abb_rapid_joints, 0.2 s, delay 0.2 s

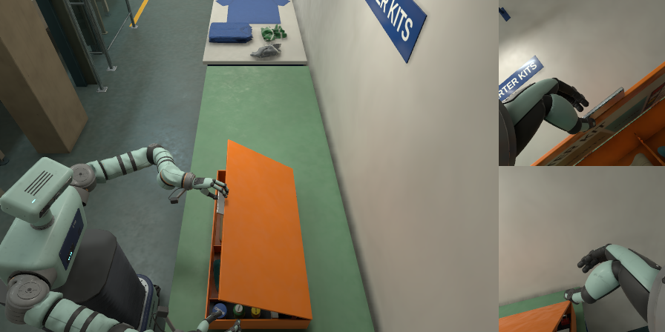R joints 79 31 30 80 62 -97 70, 712 -329 391, 56 70 -44, 82 -51 25, 44, tips 12 11 105, 18 68 106, 4 68 105. L joints 83 53 -40 107 42 -76 87, 674 108 321, 70 -21 -68, -69 3 -72, 22, tips 11 -21 104, 18 -55 105, 3 -56 105. Torso joints 159. Base. Camera 761 -571 1238, 1 67 -74, 100 -1 0
T_ROB_R: MoveAbsJ [78.8,31.4,30.1,80.3,62.2,-96.8,70.1], vmax, fine, tool0;
T_ROB_R: g_MoveTo 44.4;
T_ROB_R: Set_thumb [12.4,11.1,104.5];
T_ROB_R: Set_index [18.0,68.4,105.7];
T_ROB_R: Set_middle [3.8,67.7,105.2];
T_ROB_L: MoveAbsJ [83.0,53.2,-40.2,106.7,42.3,-76.2,87.3], vmax, fine, tool0;
T_ROB_L: g_MoveTo 21.9;
T_ROB_L: Set_thumb [11.3,-21.1,104.4];
T_ROB_L: Set_index [17.8,-55.3,105.1];
T_ROB_L: Set_middle [3.2,-55.9,104.9];
Set_torso [159.5];
Set_base [0.0,0.0,0.0];

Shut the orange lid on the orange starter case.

T_ROB_R: g_MoveTo 44.7;
T_ROB_R: Set_thumb [12.5,10.8,104.5];
T_ROB_R: Set_index [18.1,68.6,105.7];
T_ROB_R: Set_middle [3.8,67.8,105.1];
T_ROB_L: MoveAbsJ [76.3,54.3,-40.6,114.2,35.1,-76.2,91.1], vmax, fine, tool0;
T_ROB_L: g_MoveTo 6.9;
T_ROB_L: Set_thumb [13.5,-26.6,103.4];
T_ROB_L: Set_index [17.7,-54.9,105.1];
T_ROB_L: Set_middle [3.2,-55.5,104.9];
Set_base [-0.3,0.0,0.0];
